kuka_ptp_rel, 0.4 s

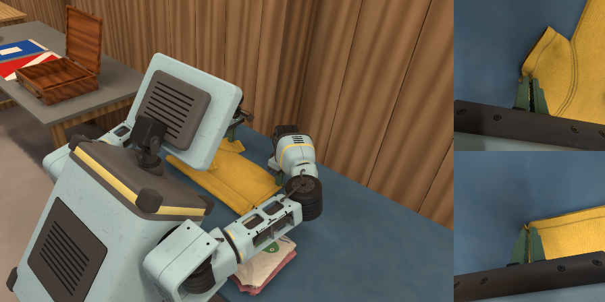R joints 139 18 -99 69 -78 88 -40, 638 -113 15, 1 0 -100, -100 1 -1, 5. L joints 137 14 -100 40 101 -91 -65, 715 203 19, 2 0 -100, -100 1 -2, 4. Torso joints 229. Base. Camera -249 -646 872, 60 55 -58, 69 -73 3

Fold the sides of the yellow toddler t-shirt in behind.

R: PTP_REL {A1 1.28, A2 1.37, A3 0.03, A4 3.77, A5 -1.55, A6 -1.21, A7 2.41}
R: GRIP(6.2)
L: PTP_REL {A1 2.39, A2 3.55, A3 0.83, A4 7.68, A5 -0.92, A6 0.30, A7 4.10}
L: GRIP(5.4)
